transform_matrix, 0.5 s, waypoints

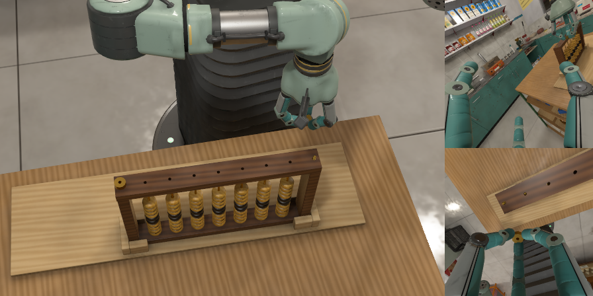R 476 -59 1082, 1 3 -100, -88 -48 -2, 14, tips 0 -17 145, 12 7 145, -13 7 145. L 463 328 1140, 67 -74 -7, -74 -67 -4, 142, tips 0 82 147, 71 -41 147, -71 -41 147. Camera 1042 -401 2013, -50 17 -85, 31 95 0
right matrix: 0.477 -0.879 0.008 0.476 -0.878 -0.477 0.034 -0.059 -0.026 -0.023 -0.999 1.082; gripper: 0.014; thumb: 0.000 -0.017 0.145; index: 0.012 0.007 0.145; middle: -0.013 0.007 0.145
left matrix: 0.020 -0.738 0.674 0.463 -0.076 -0.673 -0.735 0.328 0.997 -0.036 -0.069 1.140; gripper: 0.142; thumb: 0.000 0.082 0.147; index: 0.071 -0.041 0.147; middle: -0.071 -0.041 0.147

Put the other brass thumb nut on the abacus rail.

right matrix: 0.751 -0.660 -0.002 0.530 -0.660 -0.751 0.030 -0.063 -0.021 -0.022 -1.000 1.095; gripper: 0.000; thumb: 0.000 -0.010 0.142; index: 0.004 0.003 0.141; middle: -0.005 0.001 0.141
left matrix: 0.020 -0.738 0.674 0.463 -0.077 -0.673 -0.735 0.328 0.997 -0.037 -0.070 1.140
